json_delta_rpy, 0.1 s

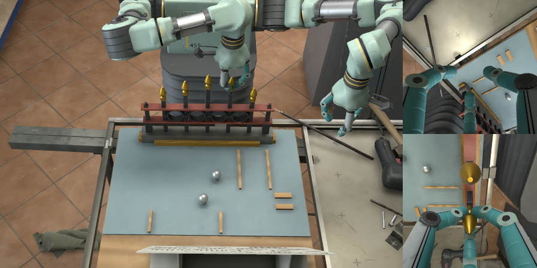R 335 71 275, 0 2 -100, -88 48 1, 8, tips 0 -11 146, 9 5 146, -11 7 147. L 467 361 274, 0 0 -100, 100 -4 0, 46, tips 0 31 147, 27 -15 147, -27 -15 146. Base. Camera 1276 20 1186, -64 -2 -77, -4 100 0

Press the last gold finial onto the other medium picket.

{"right": {"position": {"x": 0.1, "y": -0.2, "z": -3.6}, "grip": 0.06}}
